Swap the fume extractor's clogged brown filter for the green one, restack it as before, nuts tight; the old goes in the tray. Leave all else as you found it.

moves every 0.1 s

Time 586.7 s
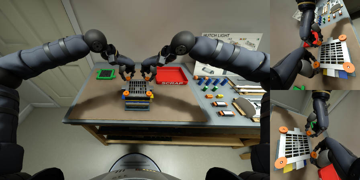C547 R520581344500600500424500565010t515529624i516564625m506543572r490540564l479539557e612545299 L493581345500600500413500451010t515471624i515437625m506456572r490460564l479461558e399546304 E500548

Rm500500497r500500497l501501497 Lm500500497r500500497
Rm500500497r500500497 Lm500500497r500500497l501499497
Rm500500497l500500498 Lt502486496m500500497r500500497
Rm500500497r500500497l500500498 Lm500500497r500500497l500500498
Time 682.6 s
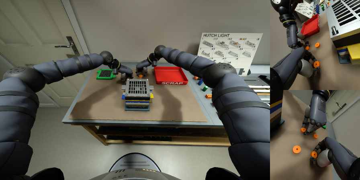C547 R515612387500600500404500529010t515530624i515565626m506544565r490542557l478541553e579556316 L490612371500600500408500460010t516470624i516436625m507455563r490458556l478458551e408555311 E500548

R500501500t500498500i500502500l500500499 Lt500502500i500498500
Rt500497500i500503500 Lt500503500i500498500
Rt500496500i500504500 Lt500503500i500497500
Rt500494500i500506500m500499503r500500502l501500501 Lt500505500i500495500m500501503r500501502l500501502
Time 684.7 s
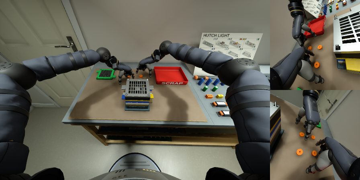C547 R520603381494599491412499547063t515494624i515600625m506544574r490541566l478539560e591549312 L489605367505599492416500445063t515506624i515400625m506457574r490460566l478460559e404549308 E500548

R517491477493516504500 L495490484494486495500
R515492475493517505500e532484480 L494492482494486495500
R514492473493517505500e530484479 L494493480494486494500
R513492472494516505500e529488478 L493493479494486493500
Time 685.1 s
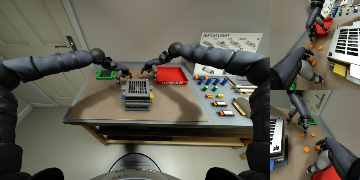C547 R526599371485598485425499566064t515493624i515601625m506544574r490541566l478539560e605542303 L487601360515598485428500430064t515507624i515400625m506457574r490460566l478460559e397546303 E500548

R512493472494516506500e527489477 L493494479494486493500
R511494472494516507500e525488476 L494494479495486494500
R510494472495516507500 L494494479495486494500
R510493471495516507500 L494493479495486493500
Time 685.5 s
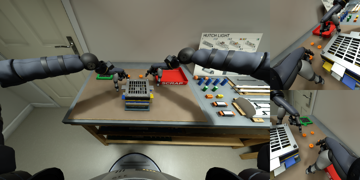C547 R531596357470594482446499584064t515493624i515601625m506544574r490541566l478539560e616538292 L484598349530594482447501415064t515507624i515400625m506457574r490460566l478460559e388544296 E500548

R510494470495517507500 L493495478496486492500
R508495470496517507500 L494495479496485492500
R506497470497516507500 L494496481496485492500
R504498470497516508500 L495497483497486492500
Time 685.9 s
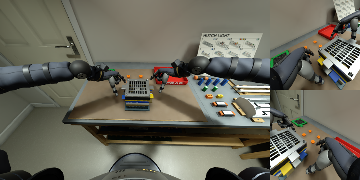C547 R534594344456589487469499595064t515493624i515601625m506544574r490541566l478539560e626535280 L482596341544588485467501405064t515507624i515400625m506457574r490460566l478460559e381545288 E500548

R501499472497516508500 L496499484498486492500e489504485
R498501475498516508500 L497500485498486492500
R496505480499517508500 L498501487498486492500
R496507485499516509500 L500504489499486492500
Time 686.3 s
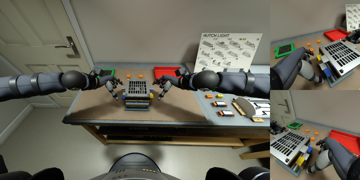C547 R532595333443582497493499600064t515493624i515601625m506544574r490541566l478539560e631540273 L481595334557582494488501401064t515507624i515400625m506457574r490460566l478460559e376548282 E500548

R496508491499512507500 L501505493499490494500
R495508496 L502505496
R496505498e497499505 L502504499500499499500
R499502500500500500500
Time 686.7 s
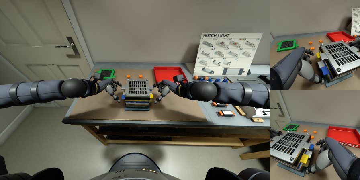C547 R530597330438579503504499600064t515493624i515601625m506544574r490541566l478539560e631544273 L482597332562579499498501400064t515507624i515400625m506457574r490460566l478460559e376552281 E500548

R500500500
L500499499
hold
hold
R499500500 L500500500
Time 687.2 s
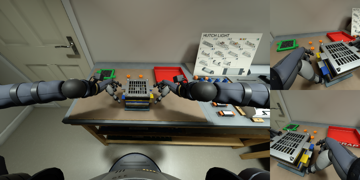C547 R530597330438579503504499600064t515493624i515601625m506544574r490541566l478539560e631544273 L482597332562579499498501400064t515507624i515400625m506457574r490460566l478460559e376552281 E500548

R496502501 L504502500
R493504501 L508504500
R491505501 L510506501
R489505501 L510506501499500500500
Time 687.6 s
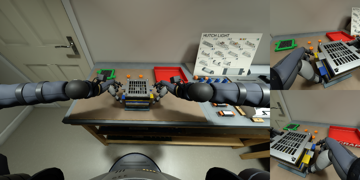C547 R528599331438579503504499600064t515493624i515601625m506544574r490541566l478539560e630544276 L485599332562579499497501400064t515507624i515400625m506457574r490460566l478460559e377553284 E500548

R489503500499499500500 L510503500
R491501500 L509501500
R493500499 L508500499
R495500500t501500500 L506500500
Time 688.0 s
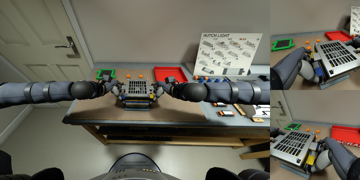C547 R524600331438579502503500600065t514492624i515602625m506544574r490540566l478539560e627544281 L488600332562579498498500400066t514508624i514399625m506457574r490460566l478460559e380554287 E500548

R496500500
Ri501498501 Lt503498501
Rt502501501i501498501 Li502501501
Rt503501501 L501501499500501500500t504498501
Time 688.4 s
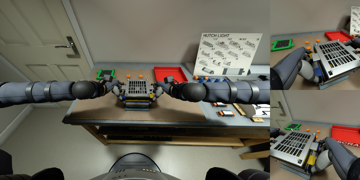C547 R524600331438579502504500600066t513492624i514602625m506544574r490540566l478539560e627544281 L489600332562579498498500400066t513509624i514399625m506457574r490460566l479460559e381554288 E500548

Ri502498501 Lt504497501
Rt502505501i501496501l501500499 Lt504497501i502501501
Rt502511502i501490502m500500498r500500498l501500498
R497501500t502518504i501484504m500500497r500500497l501500497 L504501499t504496501i502504501
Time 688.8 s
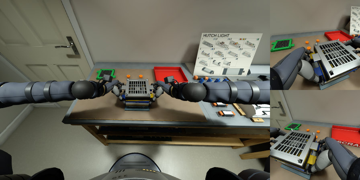C547 R524600331438579502503500600063t513494624i514601625m506544574r490540565l479539559e627544281 L489600332562579498497500400067t514509624i515397625m506457574r490460566l478460559e380554288 E500548

R496500499t502511503i501489503m500500497r500500497 Lt502494501i501504501
Rt503508502i502492502m500500497r500500497l501500497 L504500499t502488503i501509503m500500497r500500497l501500498
R497499501m500500497r500500497l501501498 L504500497t501482503i500514503
R496498500t504512502i501488502m500500497r500500497l501501498 L502499498t502487502i501509502m500500497r500500497l501500497
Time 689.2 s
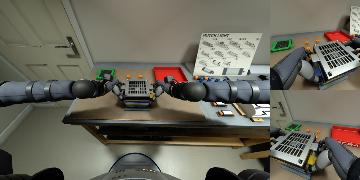C547 R523599332438579502503500600061t512495625i514598626m506544569r491540561l479539556e627544282 L489599332561579498497500400062t512506624i514402626m507457572r491460564l479460558e381553289 E500548

R496497499t503513502i501489502m500500497r499500497l500500498 L502497499t503489502i501506502m500500497r500500497e501495501
R497495498t503511502i502490502m500500497l500500498 L502494500t503493501i501504501m500500497l500500498
R498494498t503508502i502492502m500500497r500501498l500501498 L502493500t504495502i501502501m500500497r499500497l500500498
Rt504506502i503495502m500500497r500501498l500501498 Lm500500497r499499498l500499498
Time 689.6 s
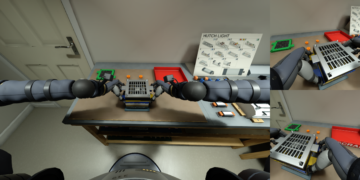C547 R523599331439579502504500600057t511498625i512596626m506544566r490540558l478540553e626543281 L489599332561579497497499400062t510507624i513403626m507457568r491460561l479460555e381552288 E500548

Rt504504501i503498501m500501498 L502495498m500499499
Rt504506501i503496501r500501499l500501499 Lt505491501i503505501r500499499
Rt504510502i503491502 Lt504487502i503510503m500499499r500499498l500499499
L502499500
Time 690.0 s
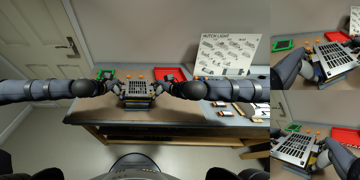C547 R523597331439579503504500600055t511500626i514594627m506545563r490542557l478541552e627543281 L489598332561579497497499400062t512505624i512401625m507456566r490459559l478459554e381552289 E500548

R498503499t504504501i501496501m500499502r500500502l501500501 L501500500t503491502i503507502m500500501r500500501l500501500
R500505499t504495499i501504499m500499507r500499505l501499504 L500502500t503499501i503501501m499501505r500501505l501501504
R503507499t504490498i501509498m500499508r500499505l500500506 L498504500t504505499i503497499m499501508r500502507l501502506
R504508500t503495499i500506498m500499507r500499507l501498505 L496505500t503503500i502499500m499500506r500501506
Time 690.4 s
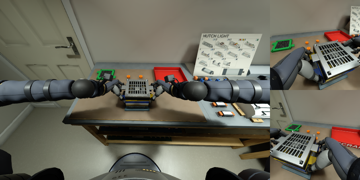C547 R524598331439579503503499600059t514496625i515597626m506544570r491541561l478541555e627544281 L489599332561579497497499400062t513505625i514400625m506457570r490460563l479460557e381552288 E500548

R504508500t502496499i500506498m500500505l500499504 L495504500i502499500m500500504
R504506500l501499502 L495504501
R502503499t500499500 L497503501t499501500i500499500
Ri499503499 Lt499499500
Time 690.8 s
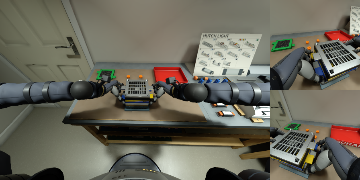C547 R525601331438579502503500600065t515492624i516601625m506544574r491540566l479539559e628545280 L488600332562579498496500400065t516509624i517401626m506457574r490460566l479461559e379553287 E500548

Ri499503499
Rt500501500 Li498498499
Ri500498500 Lt501494501
R502500500i500497501 L498501500t501497501i497496499
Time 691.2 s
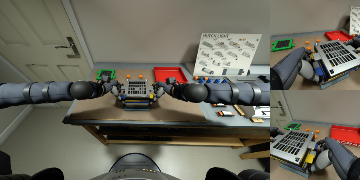C547 R525601331438579502503500600065t515493624i515603625m506544574r491540566l479539559e628545280 L487600332562579498496500400063t516508624i516402626m506457574r490460566l479461559e379553286 E500548

R503499500 L497501500t499499500i497497499
R504498500 L495500500i497496498
R504498500 L495498500i500499500
R505498500i501500500 L495498500t498500500i501501500
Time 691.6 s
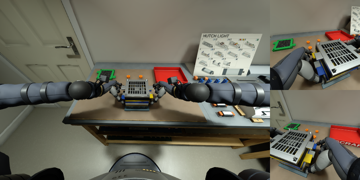C547 R527600331438579502503500600064t515493624i515601625m506544574r491540566l479539559e629545278 L486600332562579498497500400064t515507624i514398625m506457574r490460566l479461559e378553285 E500548

R507498500t500504500i500497500 L494498500t499495500i501507501
R508499500498501502500t500512500i500490500 L492498500503500498500t500488500i501514501
R508500500496501505500t500512500 L492499499506500495500i500512500
R507501500496501506500t500511500i500494499 L493500499507501494500t500490500i500510500
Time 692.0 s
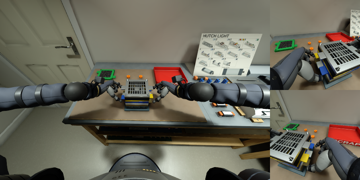C547 R530600331435576500504503600049t515503625i515591626m506544574r491540566l479539559e631546273 L483599332564576501497504400048t515496625i515411626m506457574r490460566l479461559e375555280 E500548

R506501500496502505500t500511500i500492499 L494501499506501493500t500489500i500511500
R505501500495502505500t500512500i500490500 L495501499506501493500t500488500i500511500
R504501500495501505500i500489500 L496501500506501494500t501500500i500501500
R502501500497501503500t500502500i500495500 L498501500t501500500i500501500m500500499r500500499
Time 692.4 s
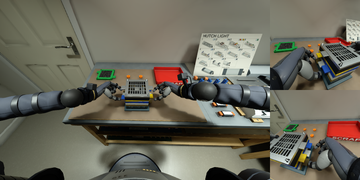C547 R532600331430571497506510599030t515516625i515580626m506544574r491540566l479539559e633547270 L481599332572569507496514401031t515486625i515422626m506457574r490460566l479461559e372560273 E500548

Rt500501500i500495500 L500501500502500499500t500498500i500503500m500499500r500499500
Rt500499500i500498500 Lt499497500
Ri500498500m500500499r500500499 Lt500496500
Rt500501500i500498500r499500500 Lt500498500i500502500
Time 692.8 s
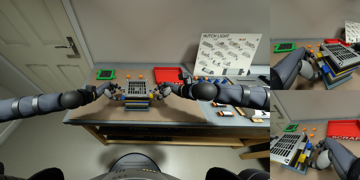C547 R532600331429570497506511599028t515516625i515575626m506544574r490540565l479539559e633547270 L481600332572569508496516401028t515484625i515425626m506456574r490459566l479461559e372560273 E500548

Lm500500499r500500499
Rt500502500i500500499m500500501r500500501 Lt500498500i500500499m500501500r500501500
Ri500501500
Li500499500m500500501
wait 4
R498500500501500501500 L502500500499501499500
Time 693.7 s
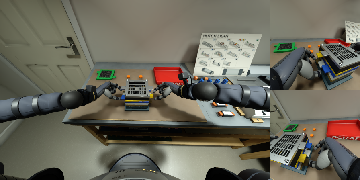C547 R532600331429570497506511599027t515518625i515576626m506544575r490540566l479539559e633547270 L481600332572569508496516401027t515482625i515424625m506456575r490460566l479461559e372560273 E500548

R495500499501501501500 L504500500498501498500
R494501499501501501500 L505501500498501498500
R495500500501501501500e496499505 L505501500498502498500
R495500500 L505500499
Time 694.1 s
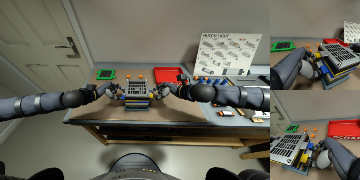C547 R530600331428569499507510599026t515518625i515576626m506544575r490540566l479539559e633547272 L483599332574567505494513401027t515482625i515424625m506456575r490460566l479461559e372560274 E500548

R494500499 L504500499
R495499499 L504498499
R496498500 L503497500
R498496500 L502496500
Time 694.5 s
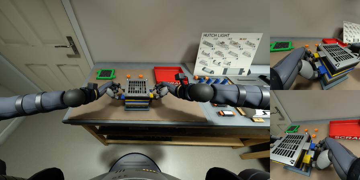C547 R527599330428569499508510599026t515518625i515576626m506544575r490540566l479539559e631546274 L484598332575567504494513401027t515482625i515424625m506456575r490460566l479461559e373560276 E500548

R500495500501500500500 L501495500i500501500e499493501
R501494500 L501494499500501500500
R500494499i500499500 L501494499
hold
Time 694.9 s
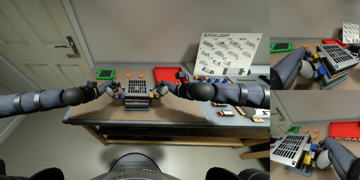C547 R527597330428569499508509599027t515518625i515576626m506544575r490540566l479539559e632546273 L485597332575567503493513401026t514482625i515425625m506456575r490460566l479461559e373558276 E500548

hold
R500499500
Lt502500499
hold
Li501500500
Ri500498499 Lt502499500
hold
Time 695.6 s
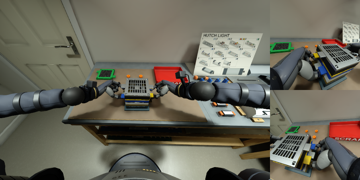C547 R527597330428569499508509599026t515518625i515575625m506544575r490540566l479539559e632545273 L485596332575566503493513401026t515482624i515425625m506456575r490460566l479461559e373558276 E500548

R500503500 L500502500
R500505499 L500505500t502499501
R500506499i501500500 L500506500
R500505500 L500505499
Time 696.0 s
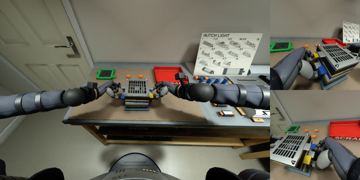C547 R527598330428569499507509599026t515518625i515575625m507544575r490540566l479539559e632547273 L485598332575566503493513401026t515482625i515425625m506456575r490460566l479461559e373559276 E500548

R499503500 L500503499499500500500
R498501500i500501501 L500500500t501500500
R498498500 L500497500499500500500i499500500
R499496500 L500495500
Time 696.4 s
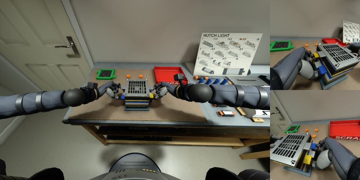C547 R527599331428569499508509599026t515518625i515576626m507544575r490540566l479539559e631547274 L484599332575566502493511401026t516481625i515425625m506456575r490460566l479461559e373559276 E500548

R500495501500499500500 L500495499500498500500t500500499
R500495502500497500500 L500496497500497500500
R500496502500497500500 L500497497500497500500
R500498501500497500500 L500498498500497500500t501500500
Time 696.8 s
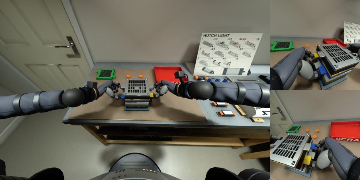C547 R527597331428569497505509599026t515518625i515576626m507544575r490540566l479539559e631545274 L484597331575566505497511401026t515481624i514425625m506456575r490460566l479461559e373559276 E500548

R500498501 Lt501500501
R500498500500500500500i500499499 L501498499
R499497498500502500500 L500497500500502500500i501500500
R499497498501503500500 L500497501500503500500t502500500
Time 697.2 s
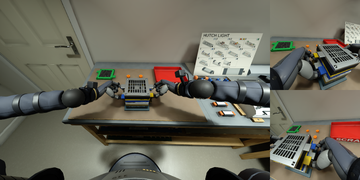C547 R527597331428569497505509599026t515518625i515575625m507544575r490540566l479539559e631545274 L484596331575566505497511401026t514482625i515424625m506456575r490460566l479461559e373559276 E500548

R500498498 L500498501
Lt503500500
hold
hold
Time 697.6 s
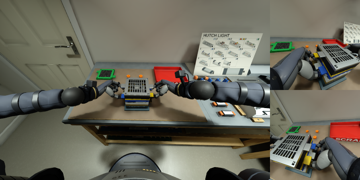C547 R527596331428569498506509599026t515518625i515575625m507544575r490540566l479539559e631545274 L484596331575566504496511401027t515482625i515425625m506456575r490460566l479461559e373558276 E500548

Ri501500501 Lt502499500
R500500499 L500500501499501500500
R500500498500502500500 L500500502498502500500
R500500498500503500500 L501500502498502500500
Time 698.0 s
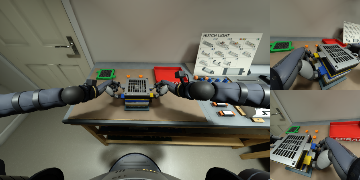C547 R527596331428569500508509599027t515518625i515576626m507544575r490540566l479539559e631546274 L484596332575566502494510401027t515482625i515425625m506456575r490460566l479461559e373558276 E500548

R500499498500502500500i501498500 L501500502499502500500
R500499498500501500500 L500499501500502500500
Lt502498500
R499499500500499500500 L500499499499499500500
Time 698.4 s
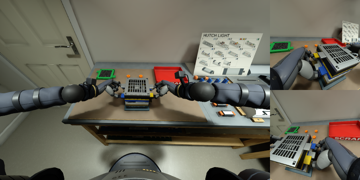C547 R527596330428569501509509599026t515518625i515576626m507544575r490540566l479539559e631546274 L484596332575566500492509401027t515482625i515425625m506456575r490460566l479461559e373557276 E500548

R499499501500498500500 L500500497499497500500
R500499501500497500500i500498499 Li499500500
R500499501
L501499499
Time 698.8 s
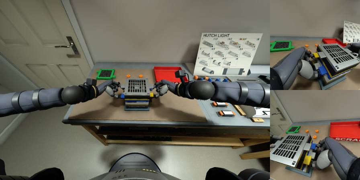C547 R527596331428569498507509599026t515518625i515575625m507544575r490540566l479539559e631545274 L484596332575566501494509401027t515482625i515424625m506456575r490460566l479461559e373557276 E500548

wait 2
L500499500i501500500
hold
Lt502498499
hold
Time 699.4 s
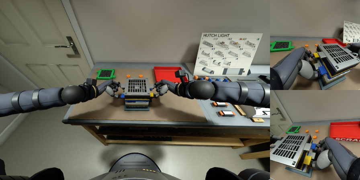C547 R527596331428569498507509599026t515518625i515575625m507544575r490540566l479539559e631545274 L484596332575566501494509401026t515481624i515424625m506456575r490460566l479461559e373557276 E500548

R500498499i500499501 L500497499i500501500
R500494499 L500493499
R500489499 L500489500t502500500
R500486500i501499500e499489498 L500486500
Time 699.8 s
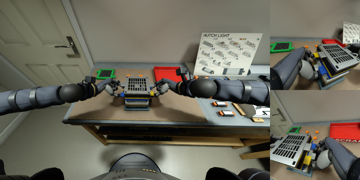C547 R527593331428569498507509599026t515518625i515575626m507544575r490540566l479539559e631544273 L484593332575566501494509401026t515481624i515425625m506456575r490460566l479461559e373556276 E500548

R500485500 L500485500t501500501
R499484499 L500484500
R499483499 L500484500i499500500
R500484500 L501484499t502499500
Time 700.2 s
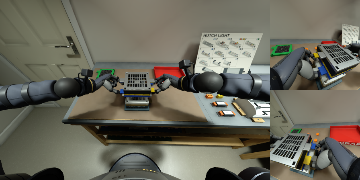C547 R527586331428569498507509599026t515518625i515575626m507544575r490540566l479539559e631540272 L484586332575566501494509401026t514482625i515425625m506456575r490460566l479461559e373553275 E500548

R500484500 L501484499
R500484500i501499499 L500484500e500489499
R500483501 L500483501e500488499
R499481503 L500481503i501500500
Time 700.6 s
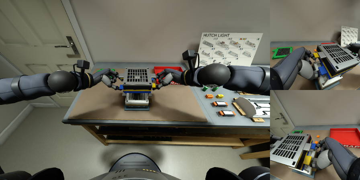C547 R527578331428569498507509599026t515518625i515575625m507544575r490540566l479539559e631537271 L484578332575566501494509401026t515482624i514425625m506456575r490460566l479461559e373548275 E500548

R499484510500499500500 L499483508500498500500
R498490521500496500500 L499489515500495500500
R497494529500494500500e490490515 L499495519500494500500
R497498532500493500500e489492517 L498498521500493500500t503499500
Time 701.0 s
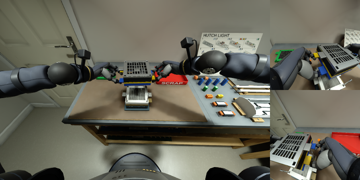C547 R526575341428569494500510600026t515518625i515575625m507544575r490540566l479539559e628534274 L484574339574566507501509400026t515482624i515425625m506456575r490460566l479461559e374546277 E500548

R497499531501493500500e488497518 L498500520500493500500
R497500530501493500500i500500501e488501519 L499500519500493500500
R497499530501493500500 L499499519500493500500i499500500
R497500531500494500500 L499500520500493500500
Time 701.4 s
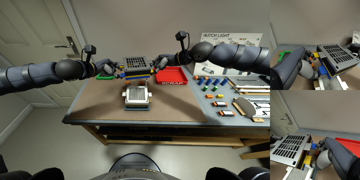C547 R525575354429569486490509599026t515518625i515576626m507544575r490540566l479539559e623534283 L483575348573566514511509401026t515482624i515425625m506456575r490460566l479461559e377546282 E500548

R496502531500494500500 L499502520500493500500
R496504530500493500500 L499503520500493500500t502499500
R496506529501493500500i500498500 L499506519500493500500i501500500
R496509528501494500500 L500509518500493500500
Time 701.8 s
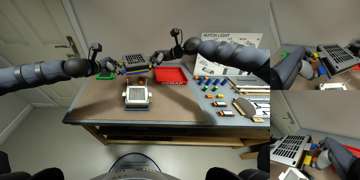C547 R524577368431569479480509597026t515518625i515576626m507544575r490540566l479539559e616540293 L482577357571566522522509403026t515482624i515425625m506456575r490460566l479461559e380547287 E500548

R496513526500494500500i500498499 L500513516500493500500e508504511
R496516524500493500500 L500515514501493500500
R496519521501493500500t501500499 L501518511500494500500
R497521519501494500500i501499500 L501520509500493500500
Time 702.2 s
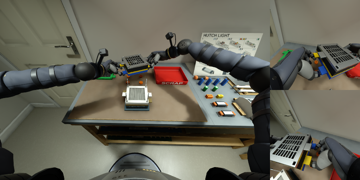C547 R522584378433569472470509595026t515518624i514575625m507544575r490540566l479539559e608548302 L482584363569566529531509405026t515482624i515424625m506456575r490460566l479461559e384551291 E500548

R497522517500494500500e481516514 L502522507500493500500
R497523516500493500500e479516515 L502522506500493500500
R496524515501493500500 L502523505500493501500
R496524514500494500500 L502523505500493500500i500501500
